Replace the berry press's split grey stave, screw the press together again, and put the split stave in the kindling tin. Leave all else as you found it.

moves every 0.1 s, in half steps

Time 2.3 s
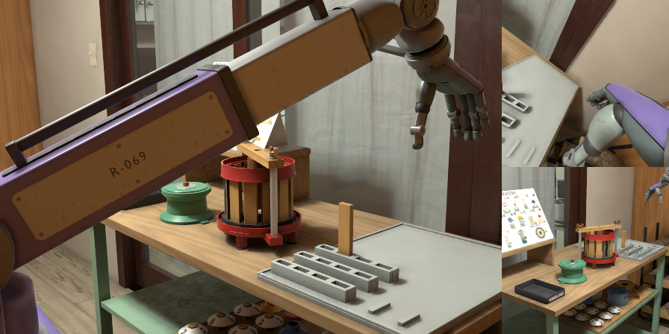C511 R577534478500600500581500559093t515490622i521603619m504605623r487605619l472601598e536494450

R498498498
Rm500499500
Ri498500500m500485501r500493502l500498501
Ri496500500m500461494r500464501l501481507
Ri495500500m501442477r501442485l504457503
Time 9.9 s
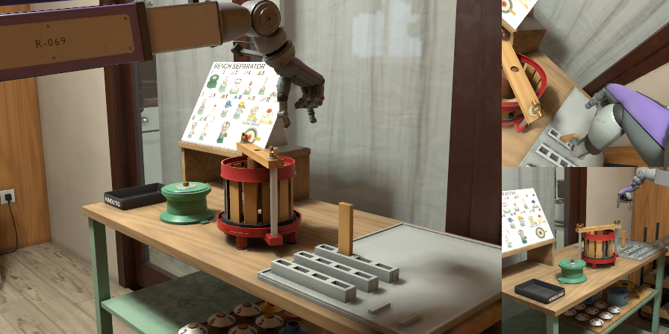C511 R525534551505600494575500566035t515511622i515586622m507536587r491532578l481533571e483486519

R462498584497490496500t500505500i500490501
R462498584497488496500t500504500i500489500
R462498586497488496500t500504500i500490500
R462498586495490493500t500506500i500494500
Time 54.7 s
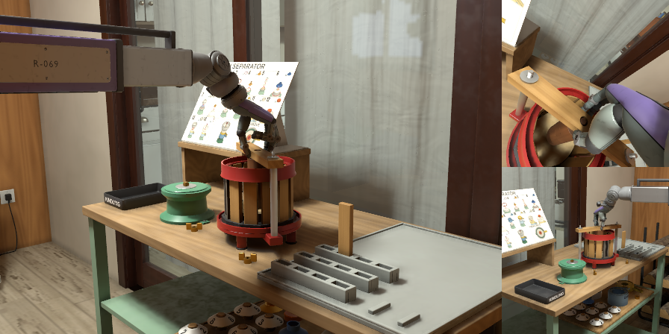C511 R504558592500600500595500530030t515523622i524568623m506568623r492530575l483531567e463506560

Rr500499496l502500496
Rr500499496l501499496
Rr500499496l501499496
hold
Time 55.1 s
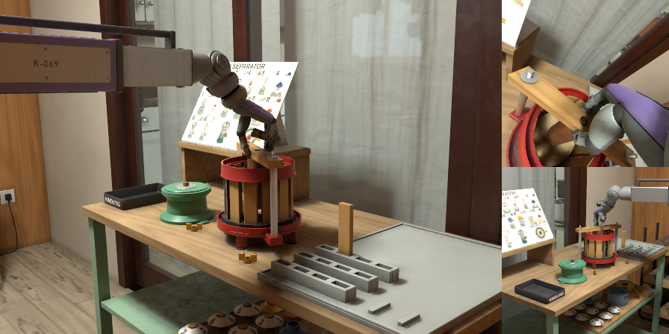C511 R504558592500600500595500530030t515523622i524568623m505568623r492529570l484530561e463506560

R501486496r500499496l500500497
R501476496r500499496
hold
R498488498r500500497l500501498
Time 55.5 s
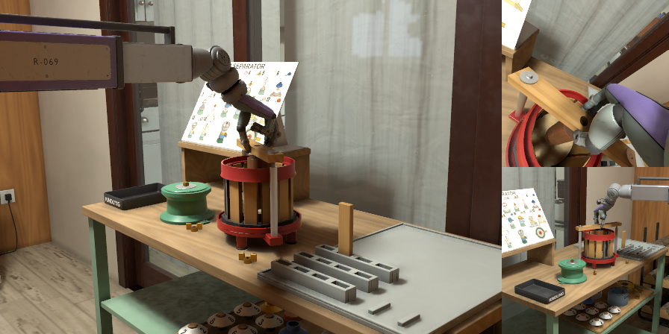C511 R505555592500600500595500530030t515523622i524568623m505568623r492528567l483530558e463504560

hold
hold
Rr500501498l501500500
R500494498
R500488498
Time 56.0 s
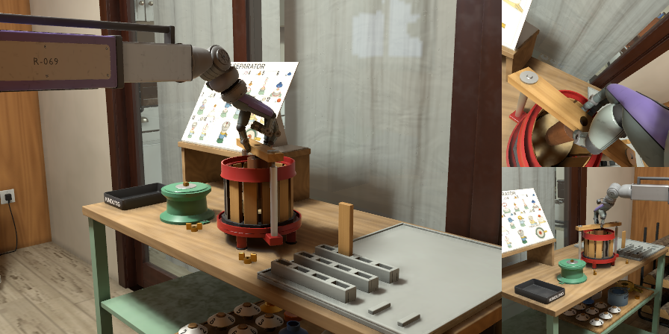C511 R505555592500600500595500530030t515523622i524568623m505568623r492529565l483531556e463504560

R500478498
R500468498
R500462498
R501460496
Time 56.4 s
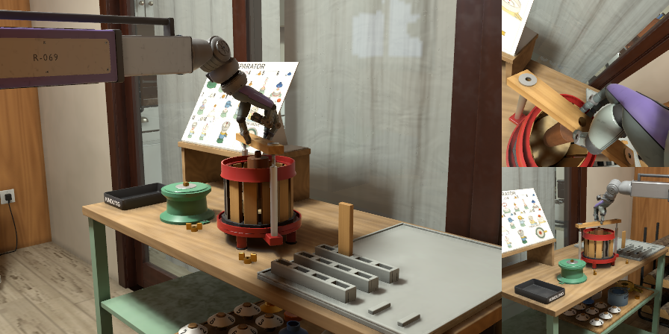C511 R505549592500600500595500530030t515523622i524568623m505568623r492529565l483531556e464499561

R499468496
R499480496
hold
hold
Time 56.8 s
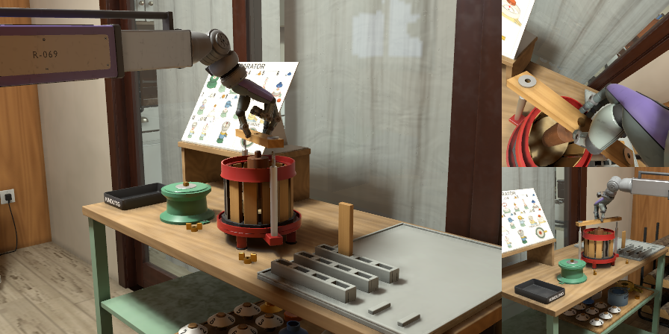C511 R504546592500600500595500530030t515523622i524568623m505568623r492529565l483531556e463496560

hold
R500492498
R500488498
R500486498
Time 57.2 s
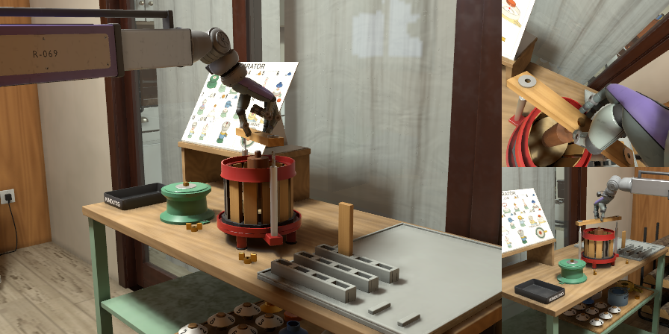C511 R505545592500600500595500530030t515523622i524568623m505568623r492529565l483531556e463495561

R499488496
R499490496
hold
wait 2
R501494494500498500500
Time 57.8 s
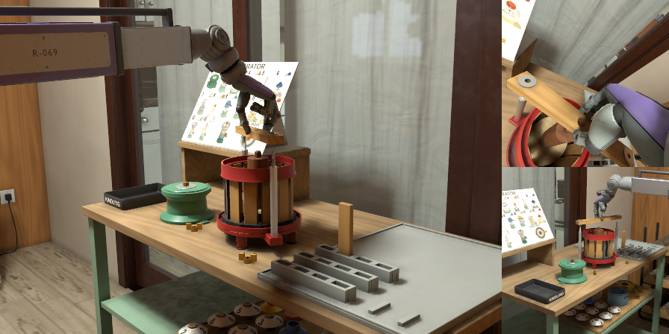C511 R504544592500600500595500530030t515523622i524568623m505568623r492529565l483531556e463494560

R504488488
R508476469502496500500
R513468447502492500500
R521466418502488500500
